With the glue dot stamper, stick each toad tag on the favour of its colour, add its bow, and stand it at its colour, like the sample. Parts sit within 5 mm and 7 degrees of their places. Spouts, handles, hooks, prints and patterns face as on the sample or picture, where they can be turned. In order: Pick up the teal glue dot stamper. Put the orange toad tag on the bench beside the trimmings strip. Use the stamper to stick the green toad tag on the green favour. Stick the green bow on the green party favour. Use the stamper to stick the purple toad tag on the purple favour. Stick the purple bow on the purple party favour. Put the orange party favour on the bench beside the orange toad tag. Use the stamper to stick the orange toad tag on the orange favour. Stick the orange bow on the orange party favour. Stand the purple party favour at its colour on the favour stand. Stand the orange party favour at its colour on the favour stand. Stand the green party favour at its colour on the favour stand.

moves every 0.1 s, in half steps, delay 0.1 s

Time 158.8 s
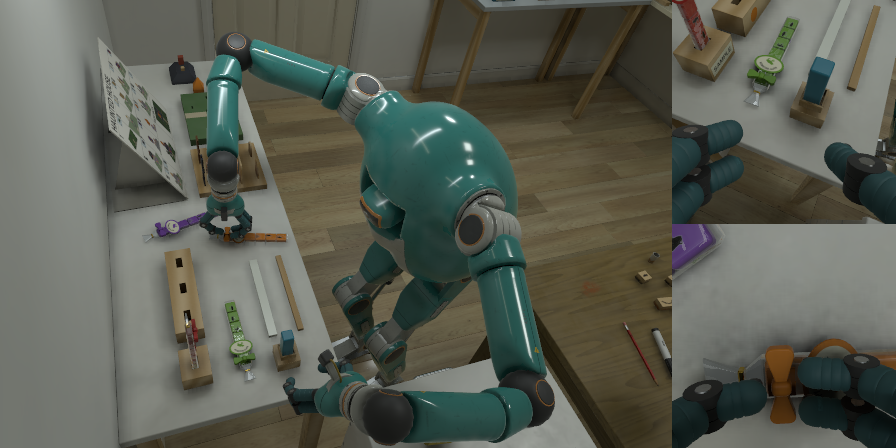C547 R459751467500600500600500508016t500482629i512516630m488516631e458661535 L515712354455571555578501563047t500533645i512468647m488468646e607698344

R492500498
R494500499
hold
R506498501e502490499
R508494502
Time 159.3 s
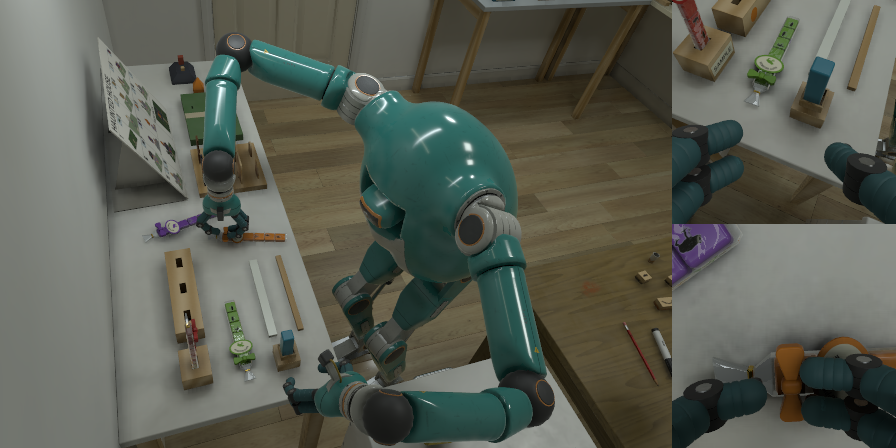C547 R457751467500600500600500508017t500482630i512516630m488517631e458662535 L515712354455571555578501563047t500533645i512468647m488468646e607698344

R507488500
R503486501
R500488500
hold
hold
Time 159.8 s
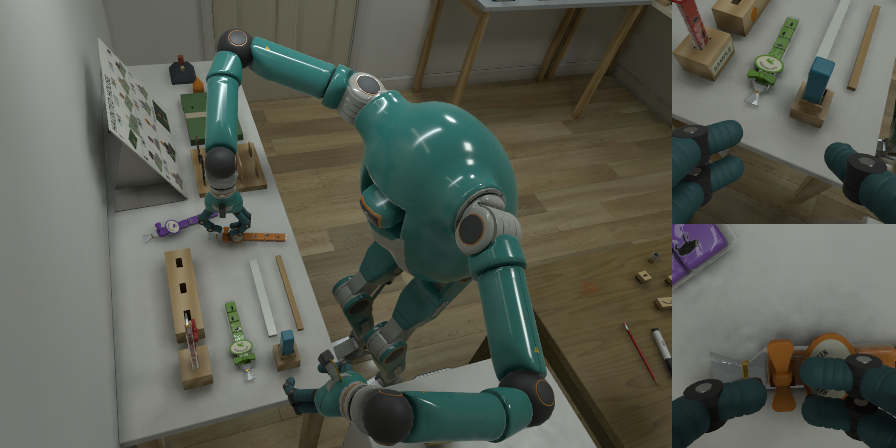C547 R458749467500600500600500508017t500482630i512516630m488517631e459659535 L515712354455571555578501563047t500533645i512468647m488468646e607698344

hold
R497486499500496500500t500492500i500508500m500508500
R490472500500488500500t500490501i500510500m500510500
R470476502500466500500
R449490504500442500500t500495500
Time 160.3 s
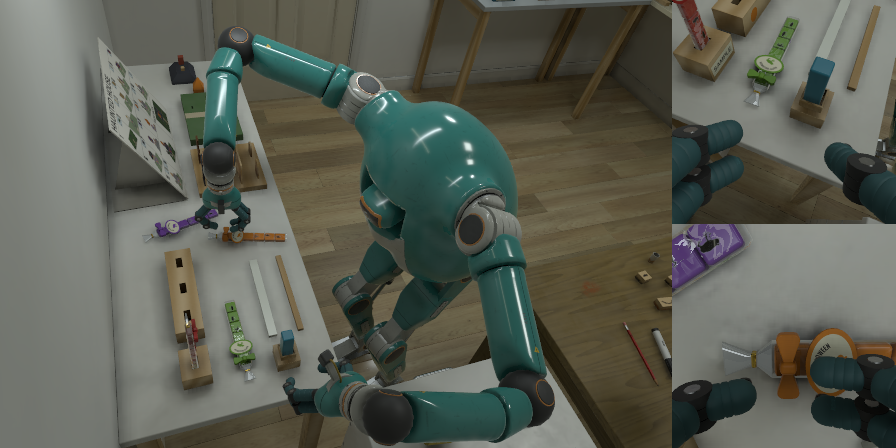C547 R456745467500600500599500516031t500475630i512523630m488523631e459658536 L515712354455571555578501563047t500533645i512468647m488468646e607698344

R439496503499430498500
R439496503499426498500
R443496505500424500500e498508497
R450498508500422500500e499504498
R457498512500422500500e499506503
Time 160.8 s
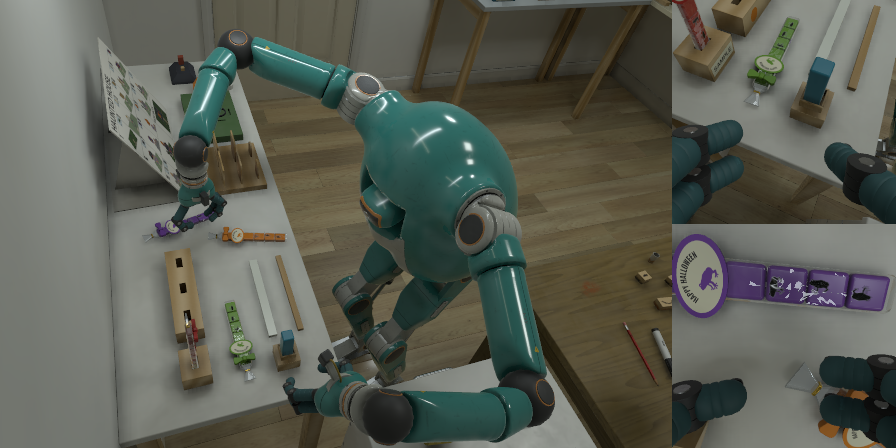C547 R441743468500600500569500573037t500472630i512526630m488526631e459661537 L514712354455571555578501563047t500533645i512468647m488468646e607698344

R467498516500424500500e500506507
R475496517498424501500t500501500
R486496519497424499500
R495496525499424498500
R502496528500424500500
